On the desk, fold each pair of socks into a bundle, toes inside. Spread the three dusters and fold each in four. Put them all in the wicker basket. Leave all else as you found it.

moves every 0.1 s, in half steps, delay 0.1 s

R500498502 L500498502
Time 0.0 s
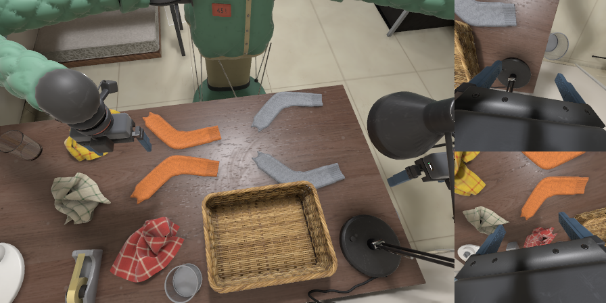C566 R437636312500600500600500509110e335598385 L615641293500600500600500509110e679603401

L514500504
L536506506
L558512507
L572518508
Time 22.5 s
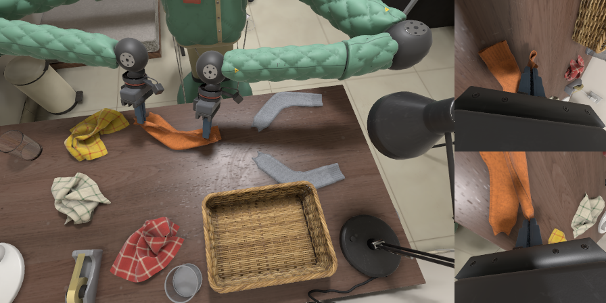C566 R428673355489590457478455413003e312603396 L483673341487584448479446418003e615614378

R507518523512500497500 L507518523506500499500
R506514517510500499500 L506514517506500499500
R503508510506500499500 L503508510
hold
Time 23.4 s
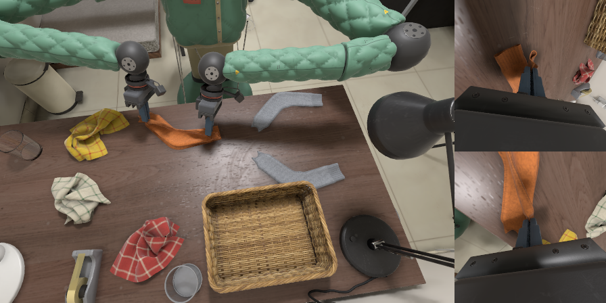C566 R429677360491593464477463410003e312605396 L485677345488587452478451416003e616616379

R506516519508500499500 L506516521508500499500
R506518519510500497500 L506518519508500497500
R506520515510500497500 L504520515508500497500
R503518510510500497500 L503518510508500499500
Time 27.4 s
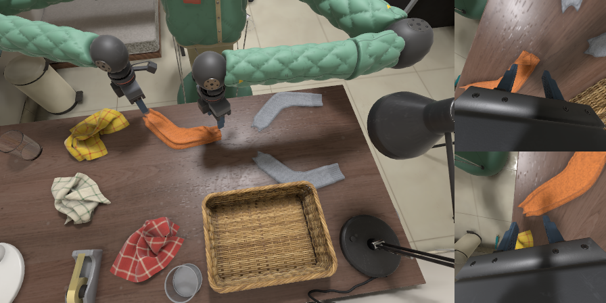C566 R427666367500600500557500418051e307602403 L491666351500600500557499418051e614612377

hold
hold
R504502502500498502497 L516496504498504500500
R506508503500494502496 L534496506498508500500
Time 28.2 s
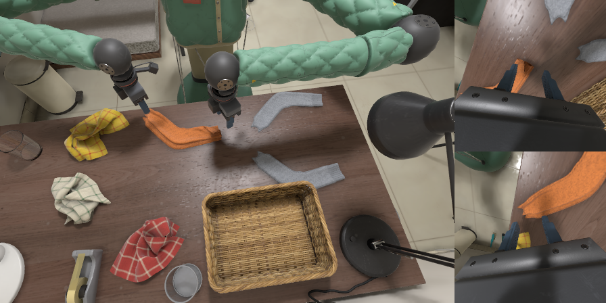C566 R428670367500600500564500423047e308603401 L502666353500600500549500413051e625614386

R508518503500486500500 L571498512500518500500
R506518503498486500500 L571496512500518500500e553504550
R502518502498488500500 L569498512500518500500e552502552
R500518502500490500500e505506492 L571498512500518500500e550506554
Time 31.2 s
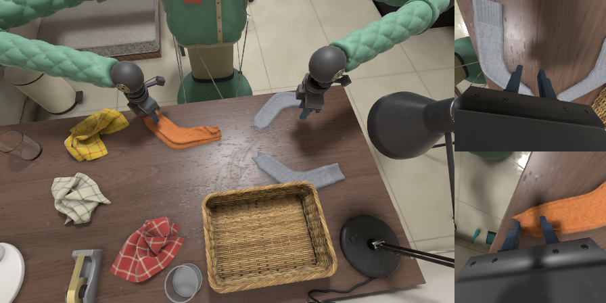C566 R430688367500600500578499437040e309611398 L564671362500600500492500400032e664620438

hold
R500504502500500502495
R502502500500500502490
R502502500
R502502500502500500490
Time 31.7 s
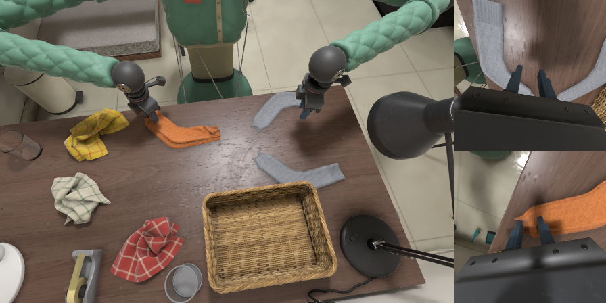C566 R430688367500600499578499437030e310611398 L564671362500600500492500400032e664620438

R502502498
R502504498502500500493
R504504498e510496487
R504502500500500500495 L500498502
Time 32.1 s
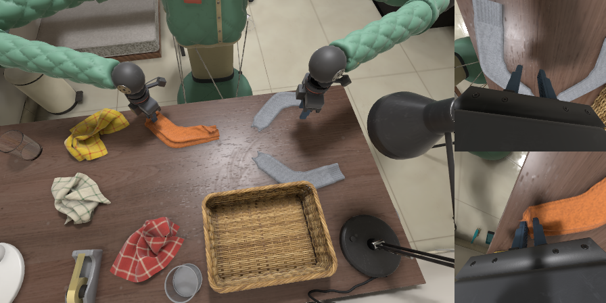C566 R431688366500600500578500437013e310610397 L564671362500600500492500400032e664620438

R504504500
R502504500
R502502498
R504504498
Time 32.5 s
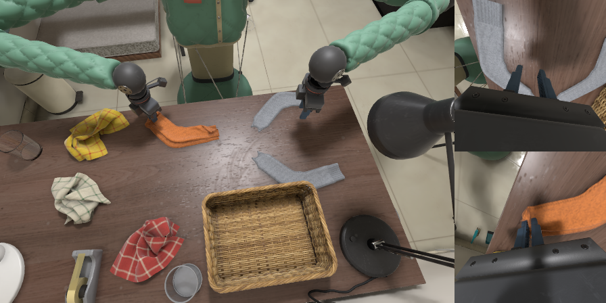C566 R431688366500600500578500437007e311610396 L564671362500600500492500400032e664620438

hold
hold
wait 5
R502494500
R504484498
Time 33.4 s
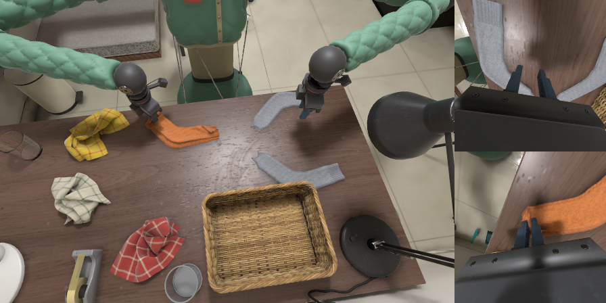C566 R432687365500600500578500437007e311610395 L564671362500600500492500400032e664620438

R506474497
R509466495
R513462491
R515464488
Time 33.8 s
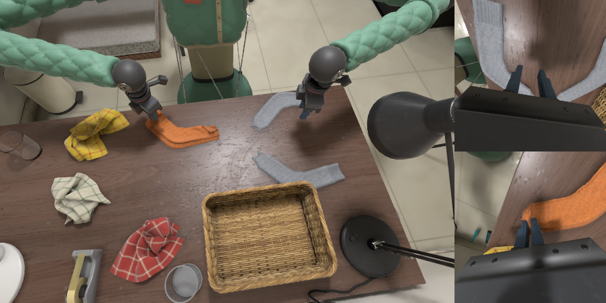C566 R434681364500600500578500437007e313607394 L564671362500600500492500400032e664620438

R520464484500498500500
R522468482500496500500e525478475
R524472481500494500500
R527476479500492500500
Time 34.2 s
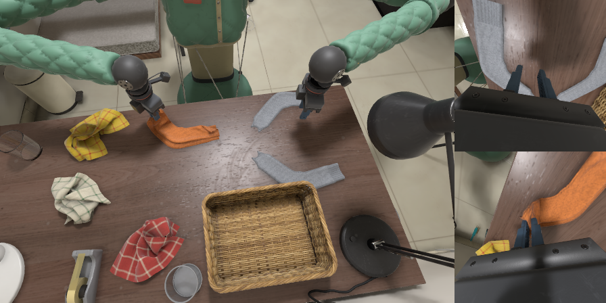C566 R439675360500600500579500439007e317603390 L564671362500600500492500400032e664620438

R527482479500488500500
R525486479500486500500
R520492482500488500500
R515494488498492500500
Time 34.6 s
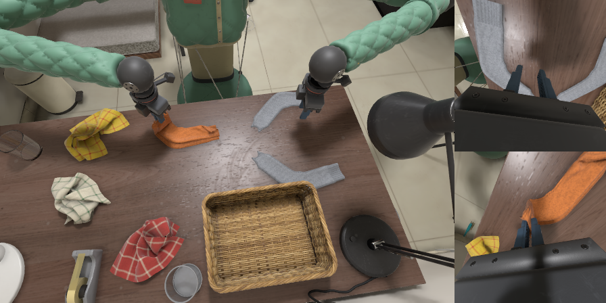C566 R444672355500600500585500447007e323601384 L564671362500600500492500400032e664620438

R509496495498496500500
hold
hold
hold
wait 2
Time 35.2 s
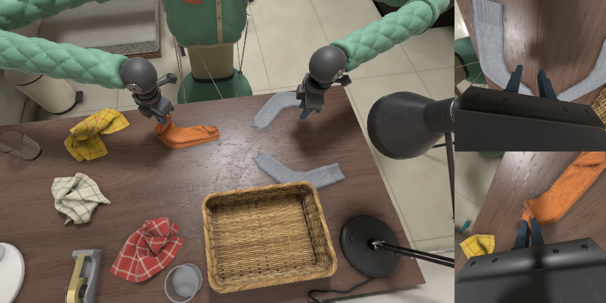C566 R446672354500600500585500448007e324601383 L564671362500600500492500400032e664620438

R496500500
hold
hold
hold
R506498501503496506500
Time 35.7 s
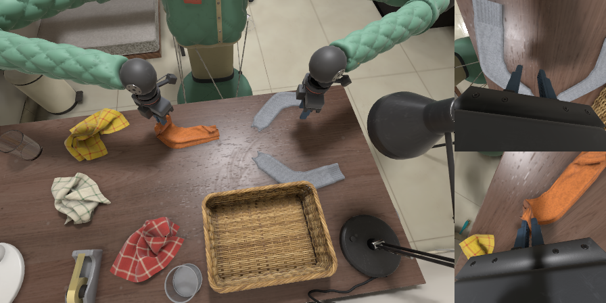C566 R445672354500600500585500448007e324601383 L564671362500600500492500400032e664620438

R514500498505494513500
R523504493508492517495
R527508493510490521500
R529510491509488525500e588482437
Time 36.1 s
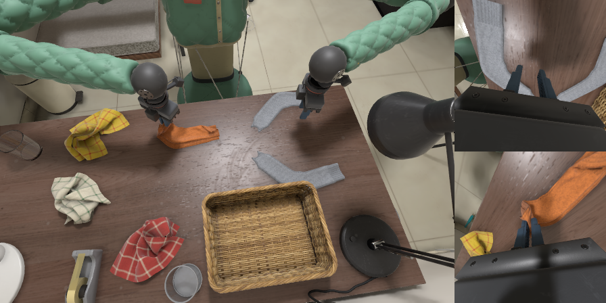C566 R450673352488599505588513453005e334599375 L564671362500600500492500400032e664620438

R529512491511488527500e594482438
R527514491513488528500
R525518493513490528500
R521520494511490525500
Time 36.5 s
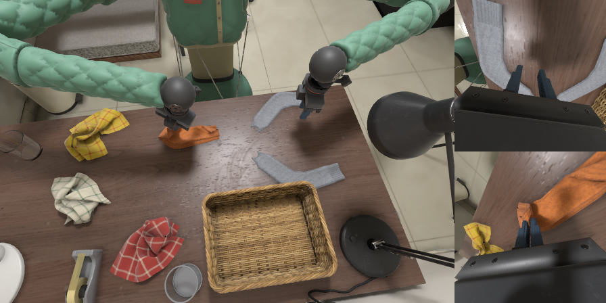C566 R456677350467594512586535463005e352595363 L564671362500600500492500400032e664620438

R519522496511490523500
R515520496510492517500
R510516497507494513500
R504506498503496508500
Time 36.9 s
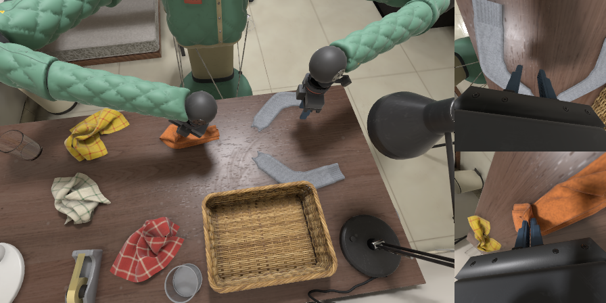C566 R460682349454587516582549471005e365597357 L564671362500600500492500400032e664620438

R500500502
hold
hold
R498498500500500500510
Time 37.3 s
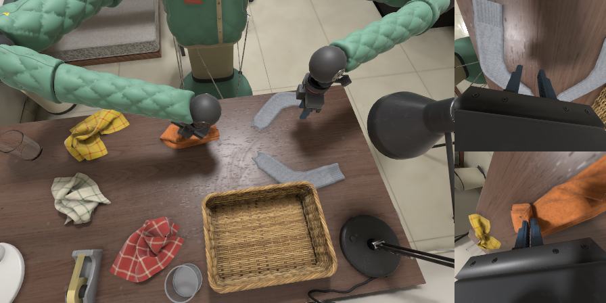C566 R460682349452586516582550472005e366597356 L564671362500600500492500400032e664620438

R498498500500500500503
hold
R500496502500500500497
R500496502500500500506
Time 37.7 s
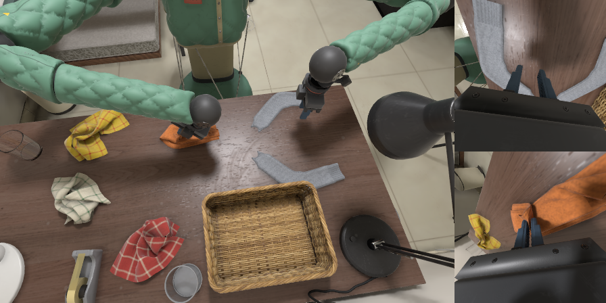C566 R460682349452586516582550472006e366597356 L564671362500600500492500400032e664620438

hold
R498496502500500498510
R500494502
R500494500500500500509
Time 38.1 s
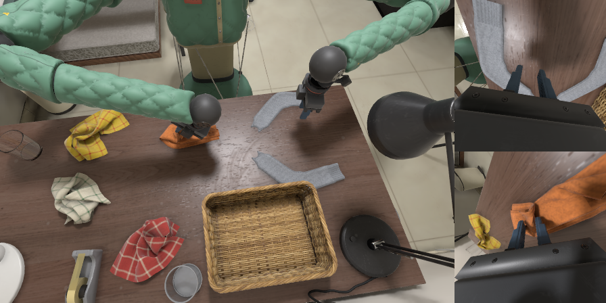C566 R460682349453587516582550472022e366597356 L564671362500600500492500400032e664620438

R502492500
R502490500500500500507
R508484497499498494500
R515476494498494486504
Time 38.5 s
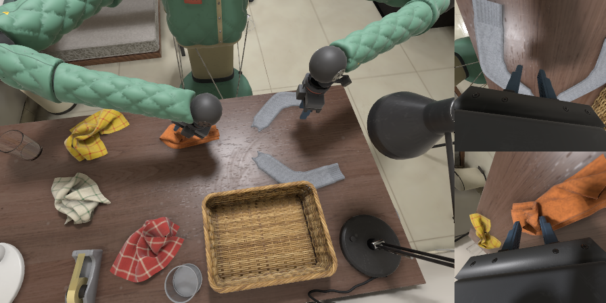C566 R461680348454587516583549472038e366596356 L564671362500600500492500400032e664620438

R525468493498492480500e496494504
R535462492497488477500
R541470495497484475500
R538484500497478477500
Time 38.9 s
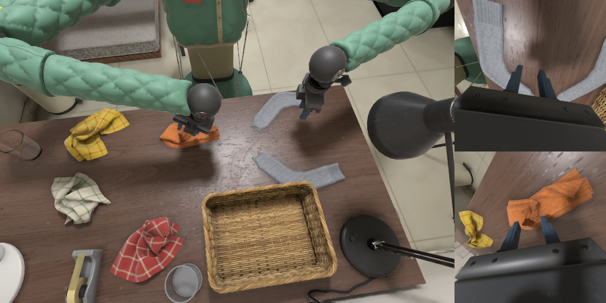C566 R468673347467594510592534479042e364594357 L564671362500600500492500400032e664619438

R538490502497476477500
R540490504497476475500
R542492507497476475500
R541494509497476477500
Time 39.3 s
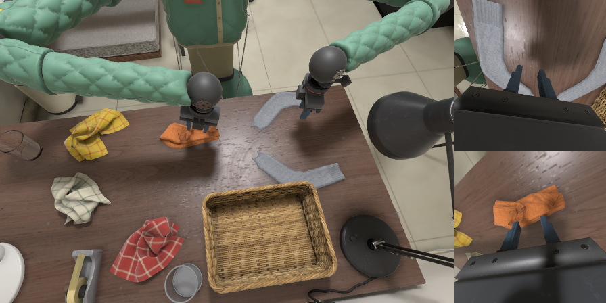C566 R477672347482598504598518496042e363597357 L564671362500600500492500400032e664619438

R541496511498478478500
R537496510498480480500e500518496
R531496512498484484500
R523496511498486486500
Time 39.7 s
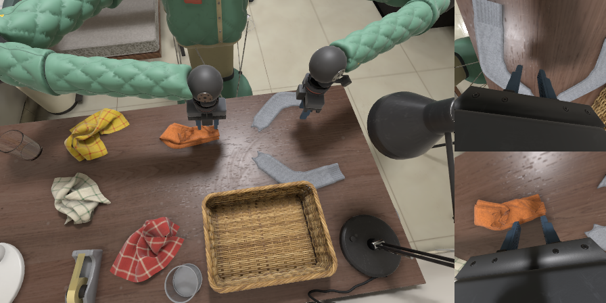C566 R486671349496600500599504510042e363600357 L564671362500600500492500400032e664619438

R513498508
hold
hold
hold
R502506504500498500500
